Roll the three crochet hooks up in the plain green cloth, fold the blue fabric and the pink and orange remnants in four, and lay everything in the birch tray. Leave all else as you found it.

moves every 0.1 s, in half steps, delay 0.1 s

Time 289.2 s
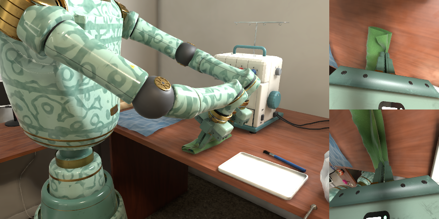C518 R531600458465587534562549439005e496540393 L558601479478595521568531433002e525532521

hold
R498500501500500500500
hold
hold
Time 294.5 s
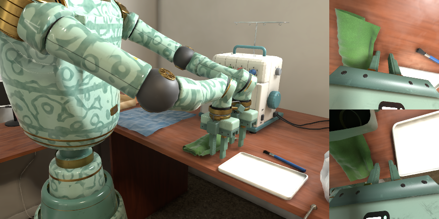C518 R544602446500600500572500430026e499536389 L566602466500600500571500430024e523535523

R499480496 L501478504
R498480494 L503478503
R499480496 L501480502
R499484496 L501484502
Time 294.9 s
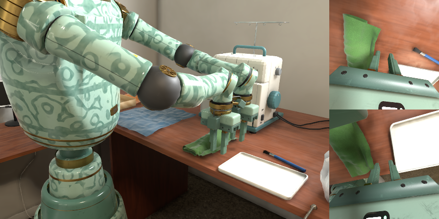C518 R544598445500600500572500430026e499534387 L567597467500600500571500430024e524533525

R499490498 L500488503
hold
R500496500
hold
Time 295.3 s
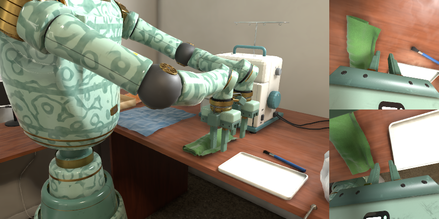C518 R544597444500600500572500430026e500533387 L567595467500600500571500430024e524532525

hold
R496498495500500500508 L496498501500490500540
R494494492 L494496502500482500540
R491490489 L491494505500474500539
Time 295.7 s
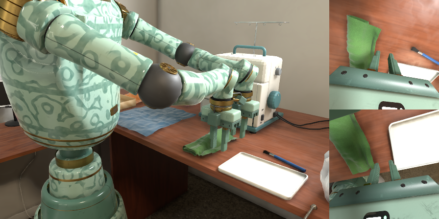C518 R543596444500600500572500430034e499533385 L567595467500600500574500433050e524532526

R490488488 L490492506500466500500
R490488488 L490492506500464500500
R488488486 L490492506500464500500
R487486488 L489494509500464500500
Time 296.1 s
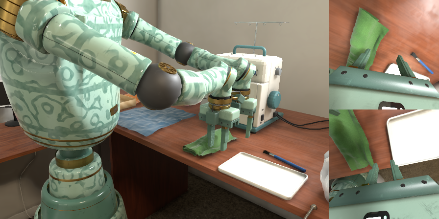C518 R542594441500600500572500430034e499532381 L565594468500600500588500453074e524532529

R488486486 L488494508500464500500
R490488488 L490492506500464500500
R490488488 L490492506500464500500
R488488486 L490494506501464502500
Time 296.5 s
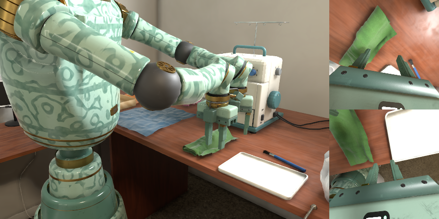C518 R539591438500600500572500430034e498531377 L563593470500600500598500479074e524531532

R488488486 L488494508501464502500
R490488485 L487494506500464500500
R488488486 L488494505500464500500
R488490486 L488494505500464500500
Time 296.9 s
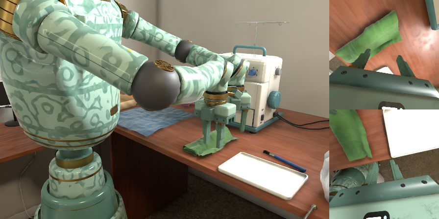C518 R537589435500600500572500430034e498530373 L560592471500600500600500506074e524530534

R488490486 L488494505500464500500
R487490485500502500500 L488496505500464500500
R484490482 L487496503500464500500
R484490482500502500500 L487498503500464500500
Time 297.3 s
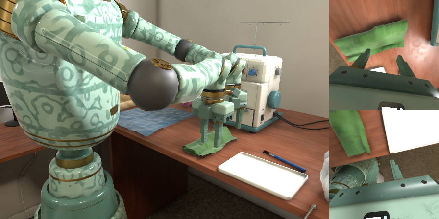C518 R535587432500600500571500430034e496529369 L558591472500600500595500533074e523529536

R484492482 L487498503500464500500
R484492482498504501500 L488498502501464502500
R483492480 L488496502501464502500
R483492480500502500500 L488498502500464500500
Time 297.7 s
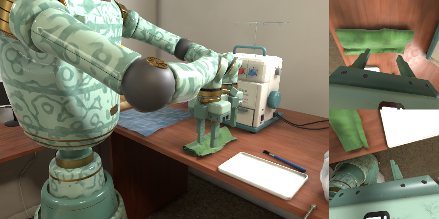C518 R531585428500600500570500428034e495527364 L555590473500600500582500557074e523528538

R483494480500504500500 L486498502500464500500
R483494480 L486498502500464500500
R483494480500502500500 L488500502500464500500
R485494479500502500500 L487500500500464500500
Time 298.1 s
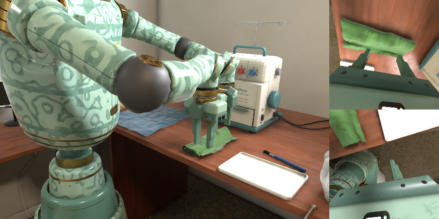C518 R528584424500600500568500427034e492526359 L553590473500600500564500577074e523528539

R484494482500502500500 L487500500500464500500
R483494480500504500500 L487500500500464500500
R483494480 L487500500500464500500
R484494482500502500500 L489500499500464500500
